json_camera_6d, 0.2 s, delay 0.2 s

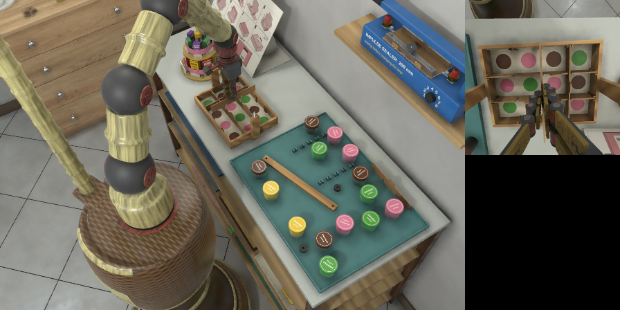R -2 -225 1702, 8 57 82, -52 -68 53, 2. Base. Camera 2199, -8 -57 -82
{"arm": {"position": [-0.002, -0.225, 1.702], "rotation": [-0.852, 0.465, -0.239, -0.516, -0.675, 0.527], "gripper": 0.002}, "base": [0.000, 0.000, 0.000]}

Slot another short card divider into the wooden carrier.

{"arm": {"position": [-0.001, -0.219, 1.711], "rotation": [-0.852, 0.467, -0.236, -0.517, -0.677, 0.524], "gripper": 0.000}, "base": [0.000, 0.000, 0.000]}
